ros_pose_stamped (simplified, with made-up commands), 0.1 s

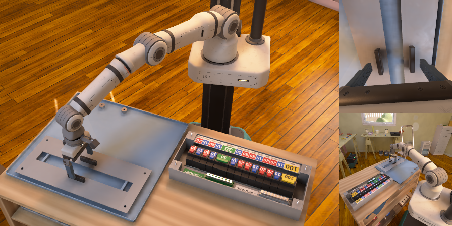R 678 -436 866, 0 1 -100, 98 -22 0, 110. Base. Camera 1563 72 2003, -72 -14 -68, -18 98 -2
pose: {position: {x: 0.6775, y: -0.4356, z: 0.8655}, orientation: {x: -0.782, y: -0.624, z: -0.001, w: 0.003}}
gripper: {position: 0.1096}
base: {forward: 0.0000, left: 0.0000, turn_left: 0.000}

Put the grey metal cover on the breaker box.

pose: {position: {x: 0.6777, y: -0.4356, z: 0.8522}, orientation: {x: -0.781, y: -0.624, z: -0.001, w: 0.002}}
